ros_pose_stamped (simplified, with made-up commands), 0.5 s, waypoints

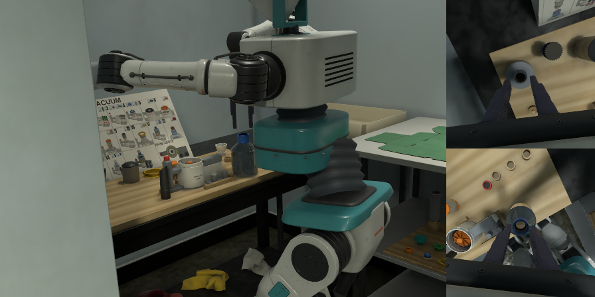R 309 -103 186, 0 0 -100, -79 -62 0, 40. L 618 310 99, 0 0 -100, -38 -93 1, 40. Base. Camera -576 1148 512, 59 -76 -25, -80 -60 -6
right_pose: {position: {x: 0.3092, y: -0.1032, z: 0.1859}, orientation: {x: 0.899, y: -0.439, z: -0.001, w: 0.000}}
right_gripper: {position: 0.0397}
left_pose: {position: {x: 0.6185, y: 0.3100, z: 0.0987}, orientation: {x: 0.981, y: -0.192, z: -0.002, w: 0.003}}
left_gripper: {position: 0.0398}
base: {forward: 0.0000, left: 0.0000, turn_left: 0.000}

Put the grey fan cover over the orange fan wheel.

right_pose: {position: {x: 0.3089, y: -0.1033, z: 0.1861}, orientation: {x: 0.899, y: -0.439, z: -0.002, w: 0.000}}
left_pose: {position: {x: 0.6203, y: 0.3101, z: 0.0962}, orientation: {x: 0.981, y: -0.192, z: 0.001, w: 0.001}}
left_gripper: {position: 0.0458}
base: {forward: -0.0002, left: 0.0000, turn_left: 0.000}
